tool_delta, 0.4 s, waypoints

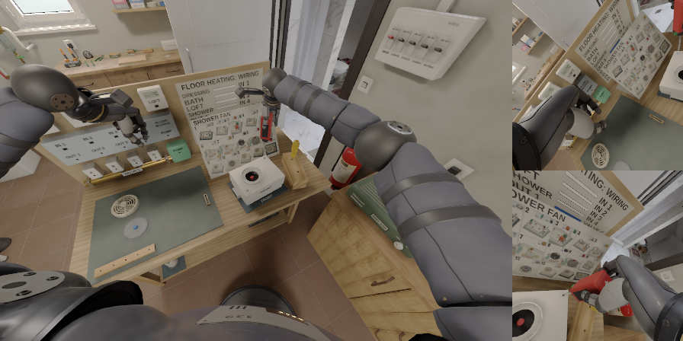R 45 403 591, 6 100 -1, -4 1 100, 32, tips 30 24 124, 19 74 126, 2 70 126, -12 62 121, -27 65 109. L -337 328 394, 0 100 0, 0 0 -100, 6, tips 15 -32 124, 15 -62 125, 6 -44 74, -10 -40 66, -21 -39 59. Base. Head 8 50. Camera 715, 0 77 64, 100 0 0

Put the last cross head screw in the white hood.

R502500503499497500485t494528491i501477494m501493498r500499500l500500500 L500500500500500501501t500500500i500500500r500500500l500500500 B500500500
